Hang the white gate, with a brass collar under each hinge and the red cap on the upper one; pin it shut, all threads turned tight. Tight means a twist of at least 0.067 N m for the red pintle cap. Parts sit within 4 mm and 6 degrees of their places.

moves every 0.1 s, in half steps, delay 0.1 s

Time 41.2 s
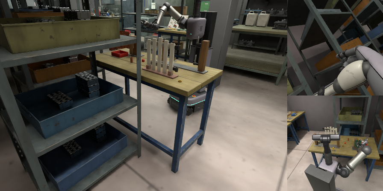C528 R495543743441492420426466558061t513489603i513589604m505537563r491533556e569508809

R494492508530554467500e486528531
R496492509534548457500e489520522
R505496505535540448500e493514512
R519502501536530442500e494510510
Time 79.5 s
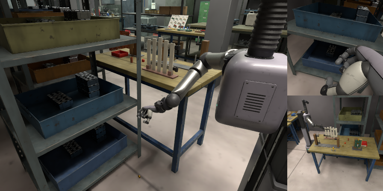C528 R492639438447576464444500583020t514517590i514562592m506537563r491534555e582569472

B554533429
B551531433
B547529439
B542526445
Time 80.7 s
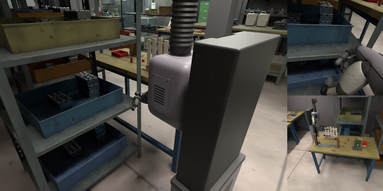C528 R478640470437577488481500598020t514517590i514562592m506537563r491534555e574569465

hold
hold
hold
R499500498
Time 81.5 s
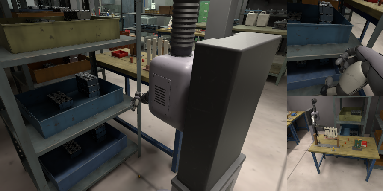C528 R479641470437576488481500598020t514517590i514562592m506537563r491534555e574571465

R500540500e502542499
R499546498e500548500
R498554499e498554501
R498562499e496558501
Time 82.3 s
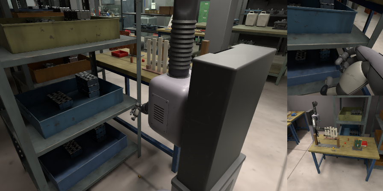C528 R479658470437576488481500598020t514517590i514562592m506537563r491534555e574587465

R500556500e500556500
R500556500e500558500
R499558498e500558500
R498556499e500558500
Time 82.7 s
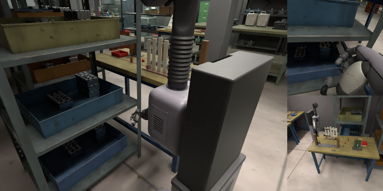C528 R479669470437576488481500598020t514517590i514562592m506537563r491534555e574599465

R498554499e500556500
R499554498e500556500
R500556500e500556500
R500554500e502556499
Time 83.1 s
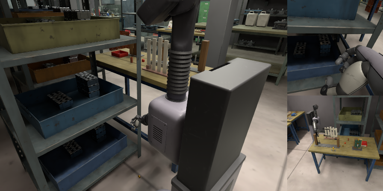C528 R479679470437576488481500598020t514517590i514562592m506537563r491534555e574609465

R500554500e500556500
R499556498e500556500
R499554498e500556500
R499556498e500556500
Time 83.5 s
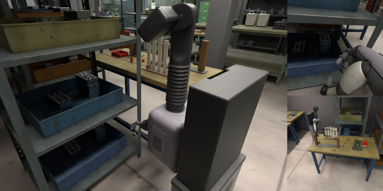C528 R479687470437576488481500598020t514517590i514562592m506537563r491534555e574616465

R500552500e502556499
R500554500e502556499
R500554500e500556500
R499556498e500556500
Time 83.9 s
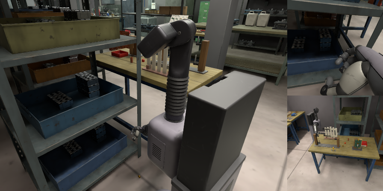C528 R479698470437576488481500598020t514517590i514562592m506537563r491534555e574628465

R498554499e500556500
R498554499e500556500
R499556498e500556500
R500554500e500554500
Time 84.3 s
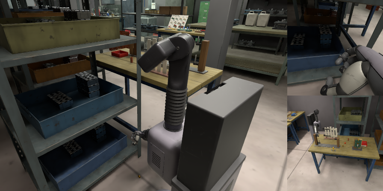C528 R479706470437576488481500598020t514517590i514562592m506537563r491534555e574635465

R500552500e500554500
R500554500e500556500
R499556498e500556500
R499554498e500556500
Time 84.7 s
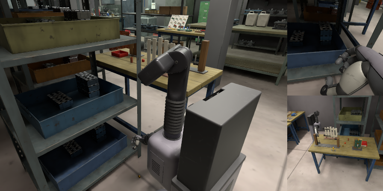C528 R479716470437576488481500598020t514517590i514562592m506537563r491534555e574645465

R499554498e500556500
R500552500e502556499
R500546500e504554499
R500538500e504548499
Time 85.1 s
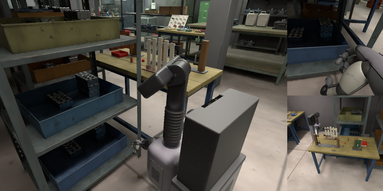C528 R479725470437577488481500598020t514517590i514562592m506537563r491534555e574654465

R499530498e504536499
R499522498e500526500
R500514500e500514500
hold
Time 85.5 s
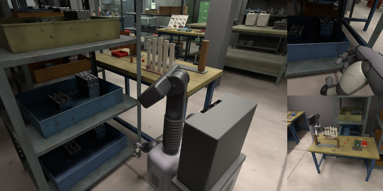C528 R479731470437576488481500598020t514517590i514562592m506537563r491534555e575661465

hold
hold
R499502498
R499506498
R499516498e500518500
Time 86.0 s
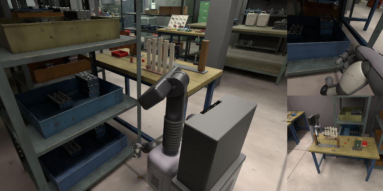C528 R479732470437576488481500598020t514517590i514562592m506537563r491534555e574662465

R500530500e500532500
R500542500e502546499
R500552500e500554500
R498564499e496560499
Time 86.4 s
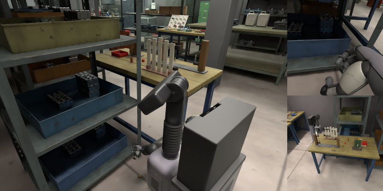C528 R479737470437576488481500598020t514517590i514562592m506537563r491534555e574666465

R498562499e494556500
R500554500e496550501
R500550500e500550500
R500550500e500552500
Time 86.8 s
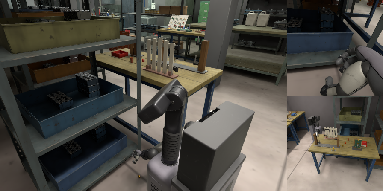C528 R479748470437576488481500598020t514517590i514562592m506537563r491534555e574676465

R500552500e500554500
R500554500e500554500
R500554500e500554500
R500550500e500552500
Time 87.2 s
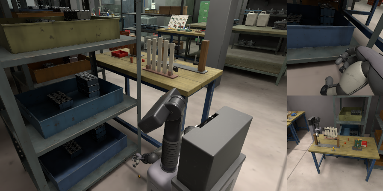C528 R479757470437576488481500598020t514517590i514562592m506537563r491534555e574685465

R499550498e500552500
R499550498e500552500
R500550500e500552500
R500552500e500554500
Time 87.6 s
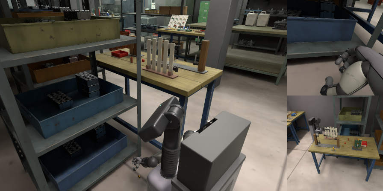C528 R479766470437576488481500598020t514517590i514562592m506537563r491534555e574693465

R500554500e500556500
R500554500e500558500
R500552500e502556499
R500544500e504552499
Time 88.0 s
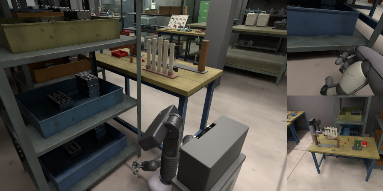C528 R479775470437576488481500598020t514517590i514562592m506537563r491534555e574703465

R499534498e504542499
R499520498
hold
hold
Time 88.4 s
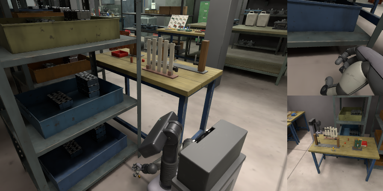C528 R479780470437576488481500598020t514517590i514562592m506537563r491534555e575710465

hold
hold
R501502502501500498500t500499500i500501500
R502510508506496486500t500498500i500502500
R504518515513492473500
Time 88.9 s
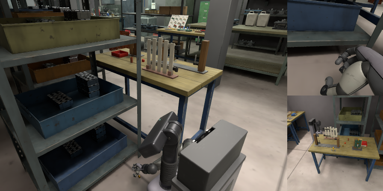C528 R479781470437577488481500598021t514517590i514562592m506537563r491534555e574710465

R506526521519488464500
R508528523520486459500
R509530524520486459500
R508530523520486459500
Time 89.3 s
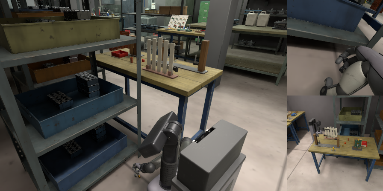C528 R481786473455589493474495596023t514515590i514564592m506537563r491534555e570709467

R508530523522488459500
R508530523522488459500e457502510
R508530523521488457500
R508532523521486457500
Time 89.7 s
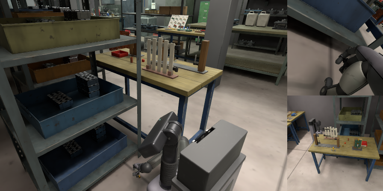C528 R483791478478598502465491593023t514515590i514564592m506537563r491534555e563708469

R508532523521486457500
R508532523520486459500
R508532523520488459500
R508532521520488459500
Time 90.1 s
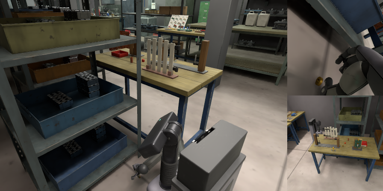C528 R485797482502599512455490589023t514515590i514564592m506537563r491534555e554709470

R508532521522488459500e445516495
R508532521522486459500e446520492
R508534521522486459500e447522490
R508534523520486459500
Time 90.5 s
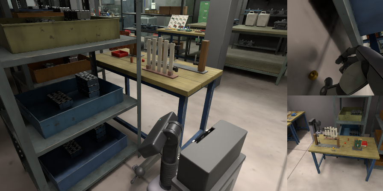C528 R487803486525594525446492584023t514515590i514564592m506537563r491534555e545711470

R508534523520488459500
R510534520520488459500
R510534520522488459500
R510532520520486461500
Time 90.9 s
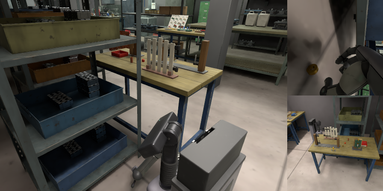C528 R490809491546580540438497578023t514515590i514564592m506537563r491534555e533716466

R506522515515490473500
R502510508
hold
hold
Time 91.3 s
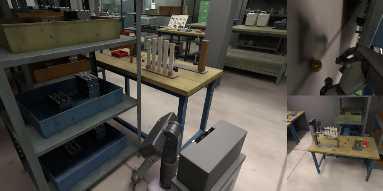C528 R491812493553571547434500575023t514515590i514564592m506537563r491534555e528719464

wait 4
R502500501
hold
hold
R500498500
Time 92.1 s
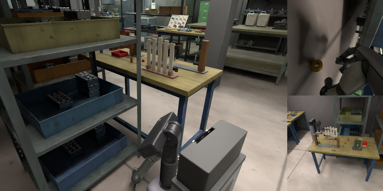C528 R491812493553571547434500575023t514515590i514564592m506537563r491534555e528720464

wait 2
R500516500
R502534501499498498500
R502544501
R502540501500498500500
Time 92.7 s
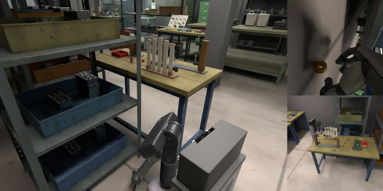C528 R491815493553571547434500575023t514515590i514564592m506537563r491534555e528721463

R500532500
R502524499
R500514500
R500506500
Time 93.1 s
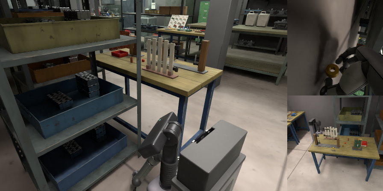C528 R492821493553571547433500575023t514515590i514564592m506537563r491534555e526726460

hold
hold
Rt500504500i500496500
Ri500495500
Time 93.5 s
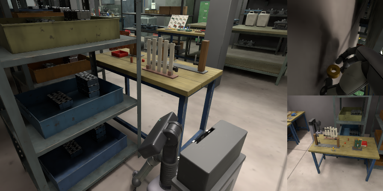C528 R491821493552571547433500575023t514515590i514564592m506537562r491534555e526726460

R502502499t500504500i500495500
Rt500503500i500495500
Rt500498500i501495500
Ri501495500
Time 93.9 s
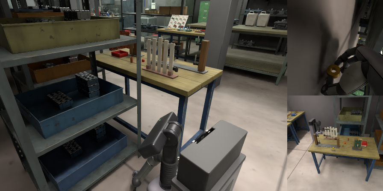C528 R491821493552571547433500575016t514519591i514557592m506537562r491534555e526726460

Ri501495500
Ri501495500
Ri500495500
Ri500495500
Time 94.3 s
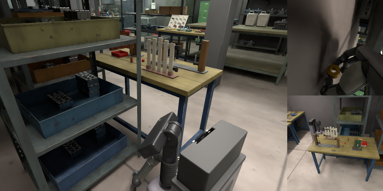C528 R491821494552571547433500575016t514516590i515552592m506537562r491534555e526726460

Rt500502500i500498499
Rt501506499i501497498m500500498r500500499
Rt501507498i501496497m500500497r500500498
Rt501507498i501495497
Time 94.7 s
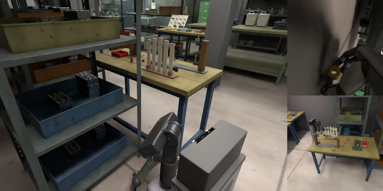C528 R492822493553571547433500575013t514519591i515549591m506538561r491534554e526726460

Ri501494497m500500497r500500498
Rt500506498i501493497r500500498
Rt500506497i502491496m500500498r500500498
Rm500500498r500500498
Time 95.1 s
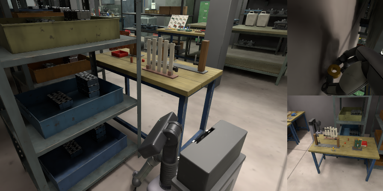C528 R492822493553571547433500575011t514521591i515551592m506538558r491534552e526726460

Rm500500498r500500498
Rm500500498r500500498
hold
R500496500m500500498r500501498
R500486500e510494506
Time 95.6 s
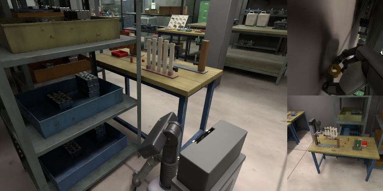C528 R492821493553571547433500575010t514522591i517551592m506538556r491534550e526726460

R500472500
R500454500t500502498i500493497m500500498r500501498
R498452501t500500498i499495497r500501499
R500466500m500500499
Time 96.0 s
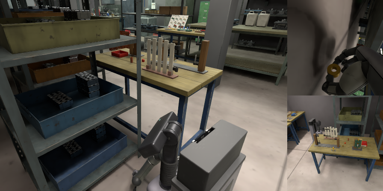C528 R492818493552571547433500574010t515522591i517552593m506538554r491535548e528724462

Ri500494497m500500501r500500501
hold
hold
hold
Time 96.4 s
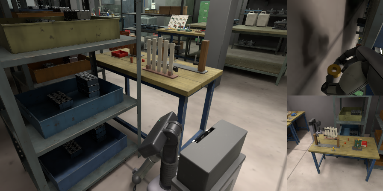C528 R492814493552571547433500575012t515520590i515551592m506538554r491536548e529721464

R482470482493500510500
R465442464483502521500
R453418451476504532500
R450414448472506535500t499501499i500494497e541446528
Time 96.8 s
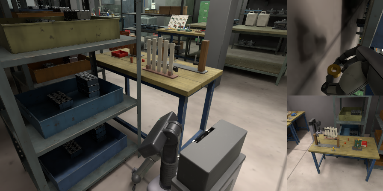C528 R489810491549575544434499575012t515520590i516551592m506538554r491536548e530717465

R449412446472506535500t499502499i500493497
R449414446472504535500t499503499i501492496m500500499r500500499
R449414446474504534500t500504499i502492496
R449414446474504534500t500505498i502491496
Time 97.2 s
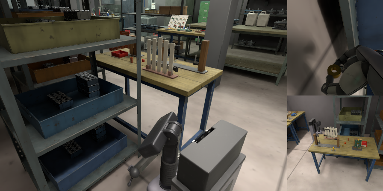C528 R480796481533590529436498577012t514520591i515551592m506538554r491536548e536708469

R449414446472504535500t499502498i501493497m500500499
R451414445472504535500t499501498i500495498e529476506
R451416445472506535500m500500501r500500501
R451416445472506535500t500501499i501494497
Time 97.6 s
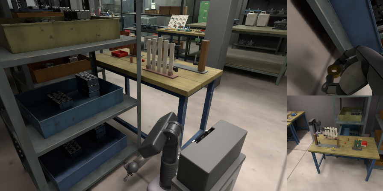C528 R470780470512599512439498579012t514520590i515551592m506538553r491536547e542701471

R450416448472506535500
R450418448474504534500
R449418446475504536500
R451418445472504535500
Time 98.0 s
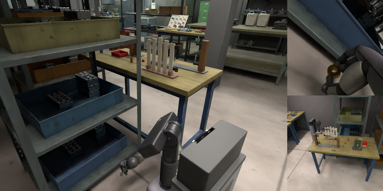C528 R462768462494600498442498581012t514520591i515551592m506538554r491536548e544699472

R451418445472504535500e502494499
R451418445472504535500e498498499
R451420445473504537500e493500498
R452424447474504534500e494502500
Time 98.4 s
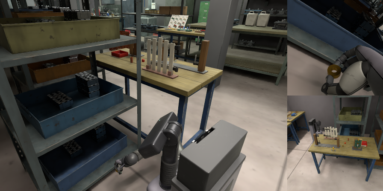C528 R452754452473595483444499583012t514520591i515551592m506538554r491536548e545697472

R466446462482504524500e494502500
R482470480
hold
hold
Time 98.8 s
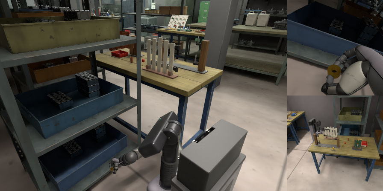C528 R446744445458587473446500584012t514520591i515551592m506538554r491536548e543697472

hold
Re502500501
R500496500
R500490500e502490501
R500482500e500482500
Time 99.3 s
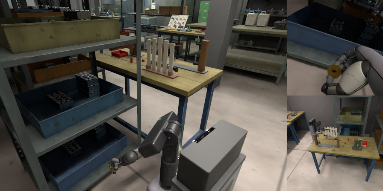C528 R445744445458587473446500584012t514520591i515551592m506538554r491536548e543697472

R500474500e500472500
R500466500e500466500
R499458498e500458500
R499450498e500450500
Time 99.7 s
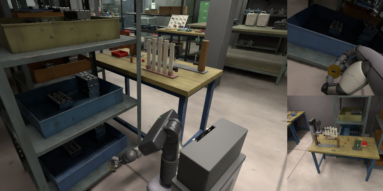C528 R446740445458587473446500584012t514520591i515551592m506538554r491536548e543693472

R499442498e500444500
R500436500e502440499
R500430500e502436499
R500432500e502436499
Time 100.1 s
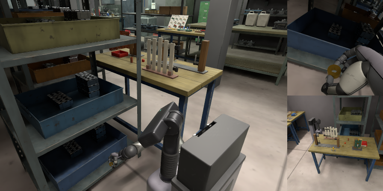C528 R446729445458587473446500584012t514520591i515551592m506538554r491536548e544681472

R499436498e502438499
R499438498t498501499m500499501e500440500
R499440498e500442500
R500442500e502442499
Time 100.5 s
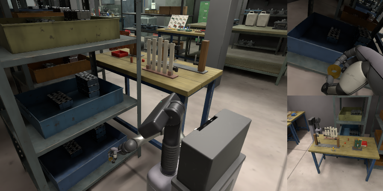C528 R446719445458587473446500584012t514520591i515551592m506538554r491536548e544673472

R500440500e502440499
R500440500e502440499
R499438498e500440500
R499440498e500440500
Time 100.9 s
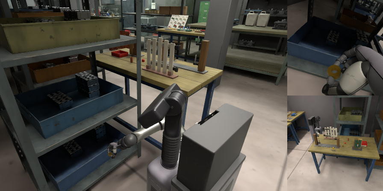C528 R446709445458587473446500584012t512520591i515550592m506537555r491536548e544663472

R499442498e500442500
R500444500e502442499
R500442500t501502499e502442499
R500440500e502442499
